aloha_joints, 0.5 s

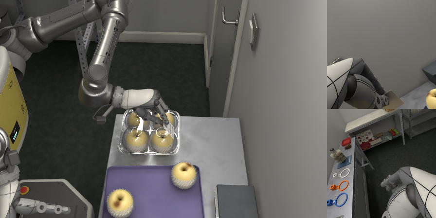R joints 67 129 -34 135 -88 100 -8, 355 -473 272, 76 -13 -64, -45 -82 -36, 104, tips 9 -10 133, 25 112 135, 7 113 135, -11 113 131. L joints 109 35 -81 116 -142 95 -73, 601 -60 176, 58 -5 -81, -81 -1 -58, 0, tips 17 -44 134, 18 -55 136, 7 -48 68, -11 -47 60. Torso joints 586. Base. Camera 580 -837 1023, 2 70 -71, 100 -2 0
[1.903, 0.608, -1.414, 2.025, -2.473, 1.653, -1.278, 0.00, 0.017, -0.044, 0.134, 0.018, -0.055, 0.136, 0.007, -0.048, 0.068, -0.011, -0.047, 0.060, 1.163, 2.250, -0.587, 2.364, -1.530, 1.738, -0.145, 1.00, 0.009, -0.010, 0.133, 0.025, 0.112, 0.135, 0.007, 0.113, 0.135, -0.011, 0.113, 0.131, 0.586, 0.000, 0.000, 0.000]

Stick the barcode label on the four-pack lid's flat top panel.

[1.908, 0.753, -1.431, 2.305, -2.476, 1.770, -1.166, 0.00, 0.018, -0.055, 0.130, 0.020, -0.045, 0.131, 0.007, -0.047, 0.068, -0.011, -0.046, 0.060, 1.162, 2.249, -0.588, 2.363, -1.532, 1.738, -0.146, 1.00, 0.009, -0.010, 0.133, 0.025, 0.112, 0.135, 0.007, 0.113, 0.135, -0.011, 0.113, 0.131, 0.586, 0.000, 0.000, 0.000]
